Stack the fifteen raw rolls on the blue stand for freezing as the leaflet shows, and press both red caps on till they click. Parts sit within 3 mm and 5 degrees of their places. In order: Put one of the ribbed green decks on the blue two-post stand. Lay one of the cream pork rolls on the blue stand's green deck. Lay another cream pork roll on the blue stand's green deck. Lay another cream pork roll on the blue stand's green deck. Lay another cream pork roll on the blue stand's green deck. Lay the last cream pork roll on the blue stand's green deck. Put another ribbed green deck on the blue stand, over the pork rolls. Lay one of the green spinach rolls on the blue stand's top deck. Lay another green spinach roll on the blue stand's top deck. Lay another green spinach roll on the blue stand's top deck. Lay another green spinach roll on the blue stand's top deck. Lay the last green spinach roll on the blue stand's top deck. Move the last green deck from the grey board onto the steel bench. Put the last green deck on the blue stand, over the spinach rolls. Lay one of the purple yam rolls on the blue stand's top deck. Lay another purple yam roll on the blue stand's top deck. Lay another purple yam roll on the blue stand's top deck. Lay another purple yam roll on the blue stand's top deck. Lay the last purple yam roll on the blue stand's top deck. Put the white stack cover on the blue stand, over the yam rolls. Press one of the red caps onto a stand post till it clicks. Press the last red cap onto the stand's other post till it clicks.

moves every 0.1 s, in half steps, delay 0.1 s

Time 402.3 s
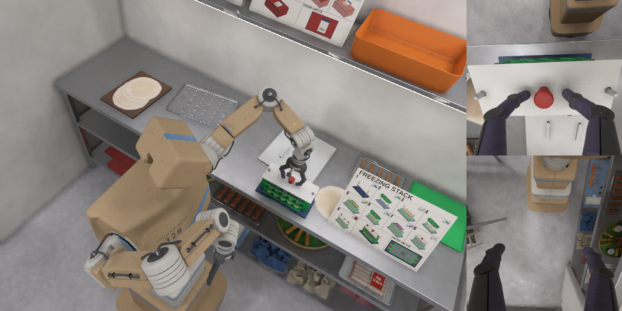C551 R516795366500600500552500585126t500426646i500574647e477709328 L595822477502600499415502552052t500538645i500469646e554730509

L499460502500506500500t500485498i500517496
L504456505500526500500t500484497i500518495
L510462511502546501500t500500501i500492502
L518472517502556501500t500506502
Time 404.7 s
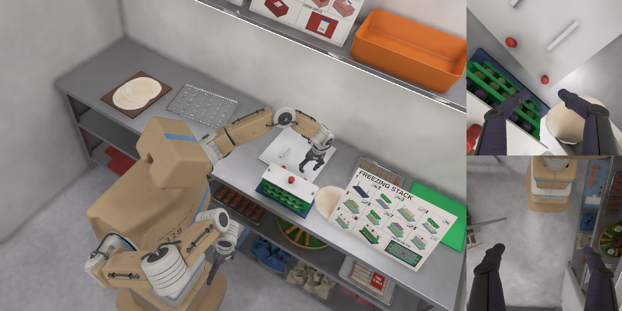C551 R516795366500600500552500585126t500426646i500574647e477709328 L620830499499600500597501525045t500531646i500469647e565731490

L497536498
L497520498
L496508500
L496502500
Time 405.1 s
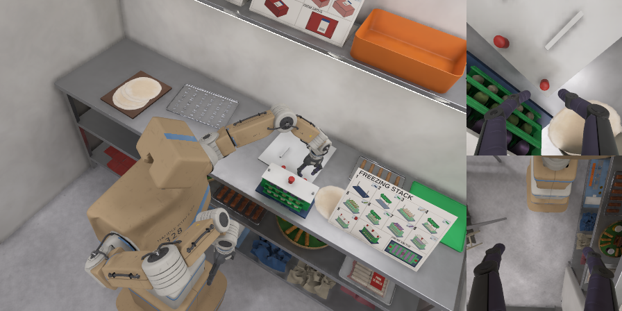C551 R516795366500600500552500585126t500426646i500574647e477709328 L620837498500600500597500523045t500531646i500469647e567737490

L496500500
hold
hold
hold
L498516496500508500500t500499500i500502500
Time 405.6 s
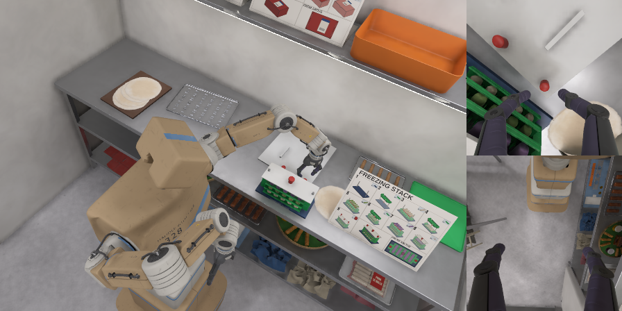C551 R516795366500600500552500585126t500426646i500574647e477709328 L620838499500600500597500523045t500531646i500469647e567737491

L499534495500516500500t500495499i500509498
L499538495500514500500t500499500i500502500
L498534496t500494499i500509498
L497528498499502497500t500498501i500500501
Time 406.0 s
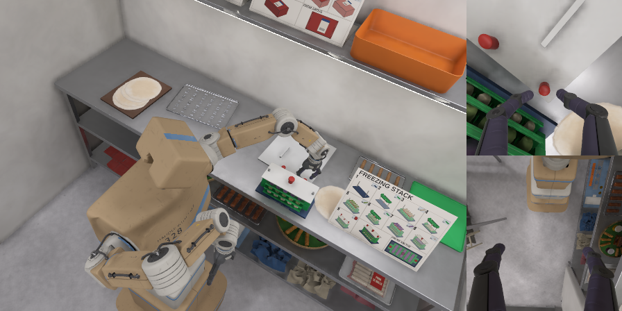C551 R516795366500600500552500585126t500426646i500574647e477709328 L620845498499600500599501515038t500529645i500474646e569742490

L497520498t500496500i500506499
L496508500t500501501i500497501
hold
L497496498500500500500
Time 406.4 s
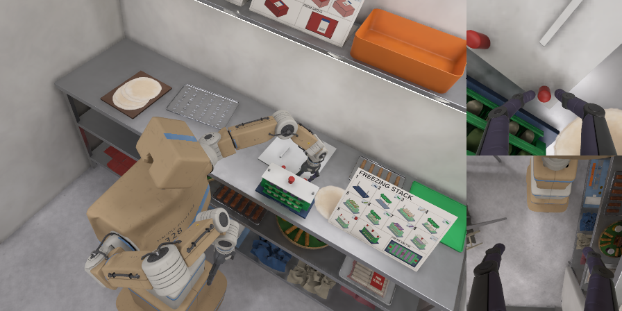C551 R516795366500600500552500585126t500426646i500574647e477709328 L620849498500600500599500514032t500526646i500477646e570745490

hold
hold
Lt500494500i500506500
Lt500497499i500503499
Lt500490497i500514496
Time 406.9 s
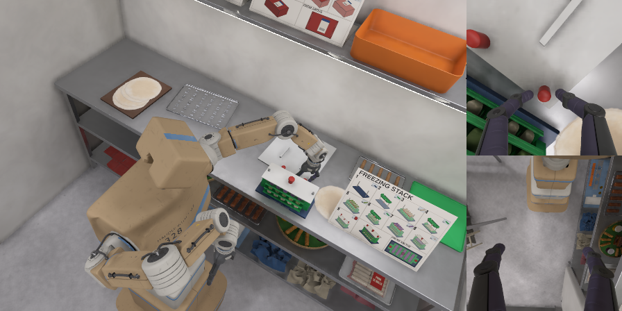C551 R516795366500600500552500585126t500426646i500574647e477709328 L620849498500600500599500514034t500526646i500475646e570745489

Lt500495500i500504500
Lt500497501
Lt500500501i500501500
Lt500489496i500517494
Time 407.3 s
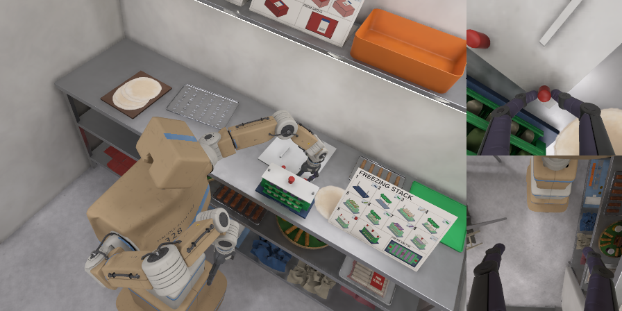C551 R516795366500600500552500585126t500426646i500574647e477709328 L620849498500600500599500514021t500519646i500482646e570745490

Lt500480491i500529486
L497494501t500478489i500531484
L497482501
L496464500t500479490i500529485
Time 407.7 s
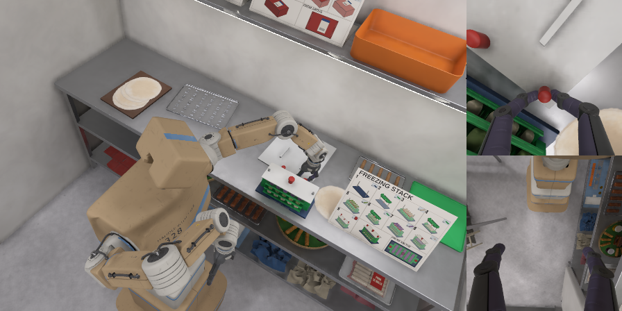C551 R516795366500600500552500585126t500426646i500574647e477709328 L620849498500600500599500514014t500516645i500485645e570745490

L497436498
L498410496t500480491
L495388492
L493376484
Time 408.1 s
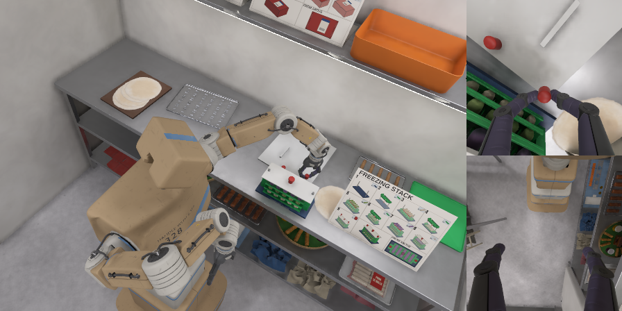C551 R516795366500600500552500585126t500426646i500574647e477709328 L621837497501600500599500514014t500516644i500485645e567737490

L493380461
L495396434
L493418405e491464453
L491448390e502486457
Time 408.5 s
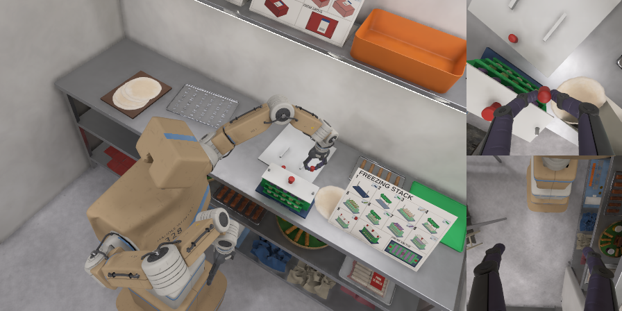C551 R516795366500600500552500585126t500426646i500574647e477709328 L620813490501600500599499514014t500516644i500485645e561721486

L491474390e511504462
L492492404e518516466
L493504433e520522475
L495510462
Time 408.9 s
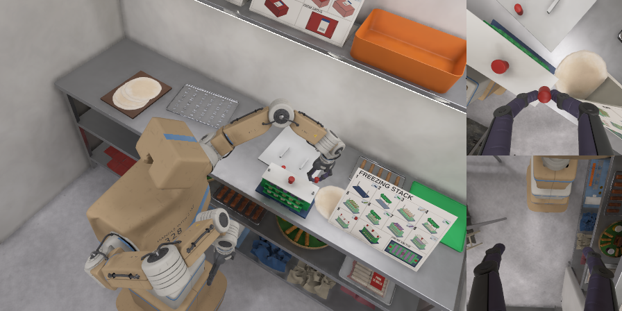C551 R516795366500600500552500585126t500426646i500574647e477709328 L619807468500600500599500515014t500516644i500485645e562720478

L494512483
L494508494
L496504500
hold
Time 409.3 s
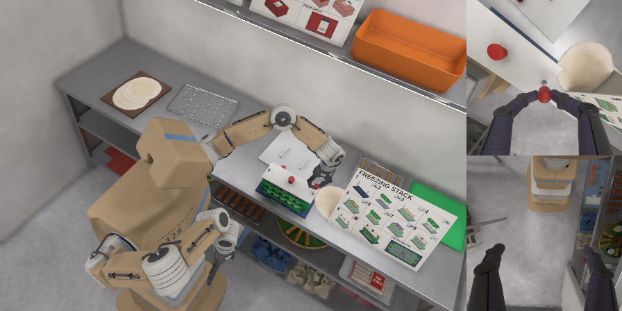C551 R516795366500600500552500585126t500426646i500574647e477709328 L619810463500600500599500514014t500516644i500485645e563722477

L497498498
L497498498
hold
hold
hold
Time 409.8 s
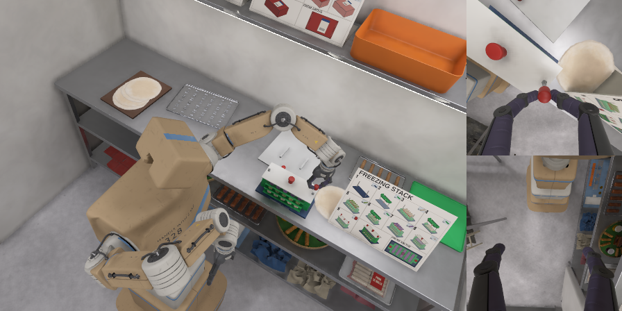C551 R516795366500600500552500585126t500426646i500574647e477709328 L619810462500600500599500514014t500516644i500485645e564722477

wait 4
L496514500
L496530500
L497532498
L496524500
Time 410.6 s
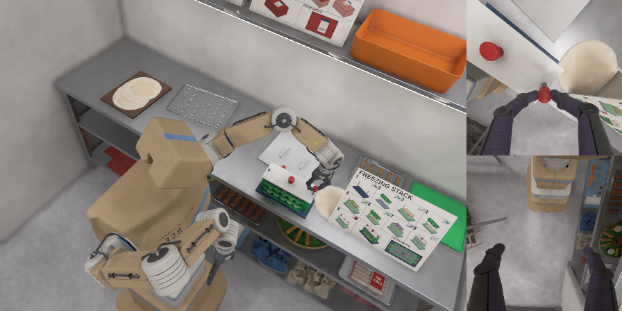C551 R516795366500600500552500585126t500426646i500574647e477709328 L619815462500600500599500514014t500516644i500485645e565724477

L496516500
L496512500
L496510500
L496508500
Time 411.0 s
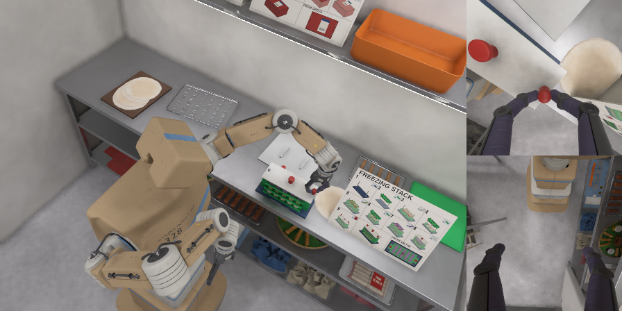C551 R516795366500600500552500585126t500426646i500574647e477709328 L619819462500600500599500514014t500516644i500485645e566726478

L497504498
hold
hold
hold
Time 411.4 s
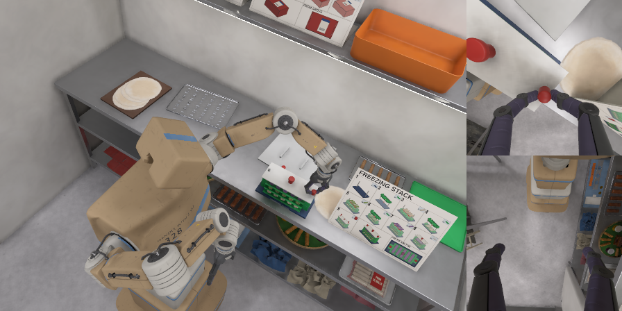C551 R516795366500600500552500585126t500426646i500574647e477709328 L619821462500600500599500514014t500516644i500485645e566727478

L497500501t500475487i500536478
L497506501t500474487i500538477
L496508500t500474486
L496510500
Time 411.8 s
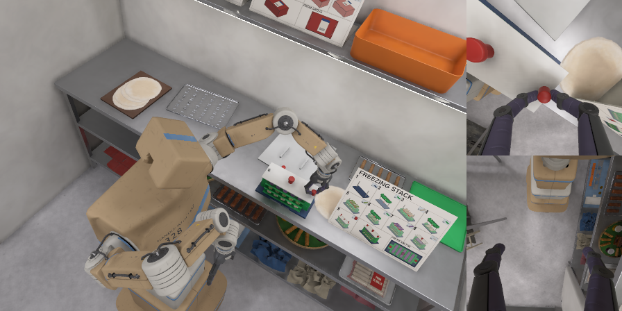C551 R516795366500600500552500585126t500426646i500574647e477709328 L619821462500600500599500514013t500515644i500485644e566728478

L496514500
L496516500
L496510500
L496504500
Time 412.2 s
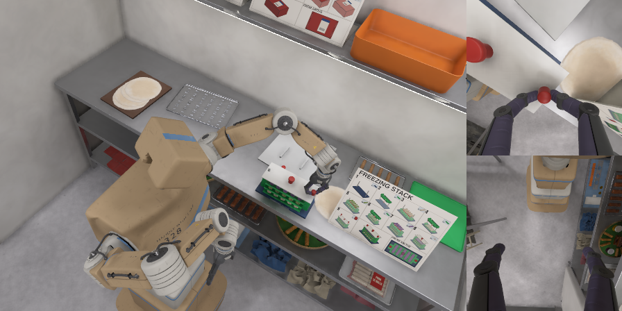C551 R516795366500600500552500585126t500426646i500574647e477709328 L619822462501600500599500514013t500515644i500486644e567728478

L496498500
L496494500
L496494500
L496494500
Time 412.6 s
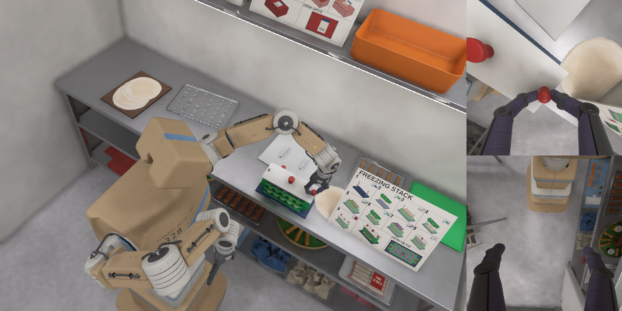C551 R516795366499600500552500585126t500426646i500574647e477709328 L619821462500600500599500514013t500515644i500485645e566728478

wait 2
Lt500486494i500521491
Lt500499500i500501500
Lt500502500i500498500
Lt500504500i500496500
Lt500507500i500492500
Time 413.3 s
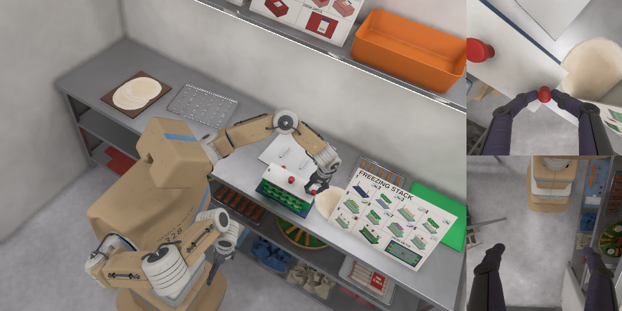C551 R516795366500600500552500585126t500426646i500574647e477709328 L619821462500600500599500514018t500518645i500483645e566728478

Lt500509501i500491501
Lt500506501i500493501
hold
L496484500
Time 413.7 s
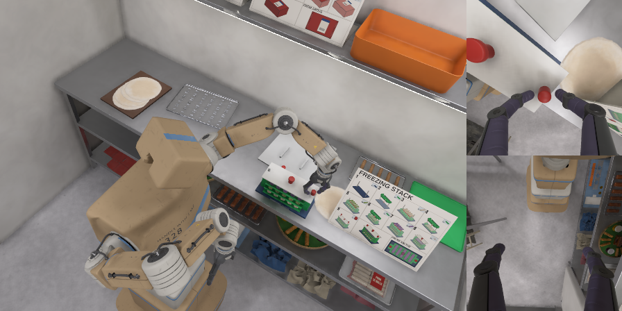C551 R516795366500600500552500585126t500426646i500574647e477709328 L619821462500600500599500514035t500526646i500475646e566728478

L495464501
L486450524500496500500
L470454562500490500500
L454466594500484500500
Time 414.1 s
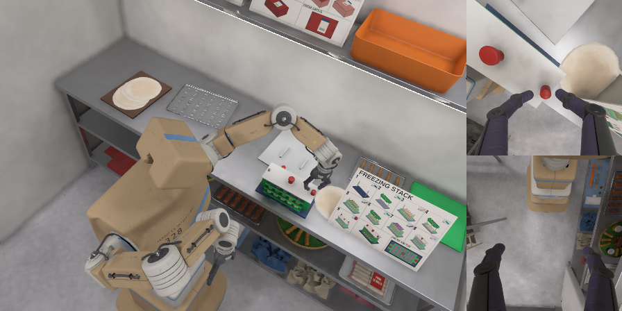C551 R516795366500600500552500585126t500426646i500574647e477709328 L617814466500600500599500516035t500527646i500474646e564724480

L447484608500482500500
L446494615502482501500
L445496616502482501500
L444498613502482501500
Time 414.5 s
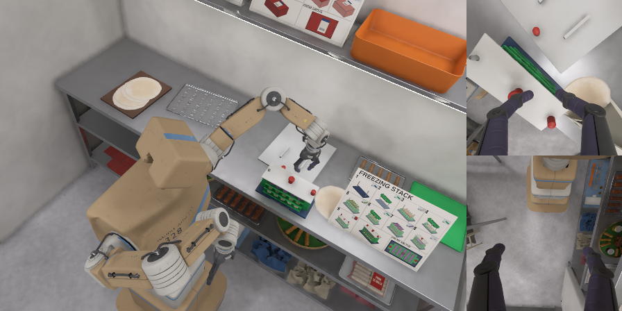C551 R516795367500600500552500585126t500426646i500574647e477709328 L607811489501600499596500529035t500527646i500474646e555720498

L444502613502482501500
L448522604502482501500
L461558577503482502500
L476584548503484502500
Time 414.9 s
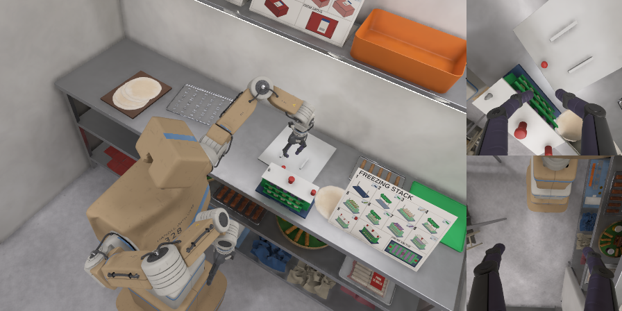C551 R516795366500600500552500585126t500426646i500574647e477709328 L597815512501600499591500541035t500527646i500474646e544723514

L489592519503490499500
L495576504503496499500
L496554500
L496532500501498498500
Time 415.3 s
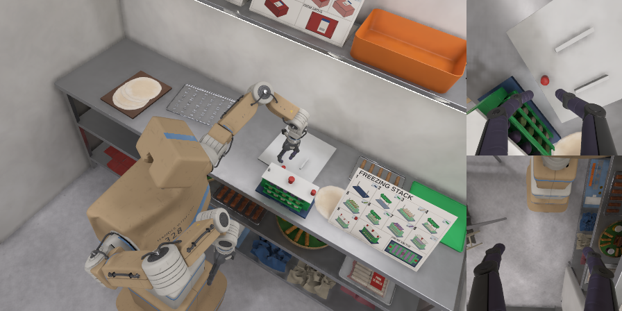C551 R516795366500600500552500585126t500426646i500574647e477709328 L595834516499600500588501547035t500527646i500474646e546734519

L497514498
L496506500
L496502500
hold
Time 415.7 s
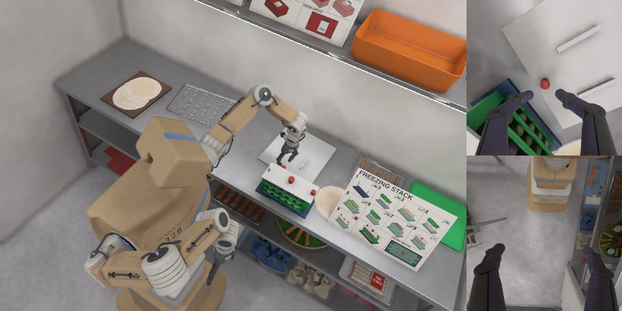C551 R516795366500600500552500585126t500426646i500574647e477709328 L595838516500600500588500548035t500527646i500474646e547737520

hold
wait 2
L497496501500490500500
L498496499500476500500
L497496498500460500500
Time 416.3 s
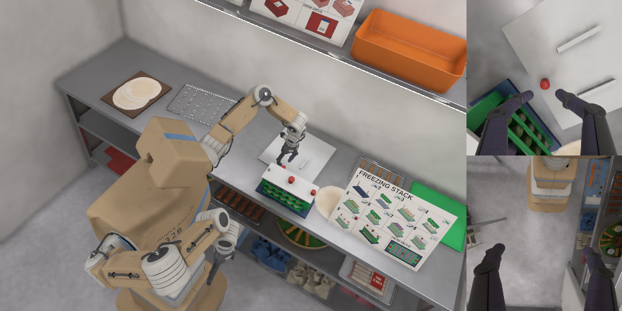C551 R516795366500600500552500585126t500426646i500574647e477709328 L595838516500600500587500550035t500527646i500474646e547738520

L497494498500446500500
L497492501500440500500
L497492501500436500500
L496494500500436500500
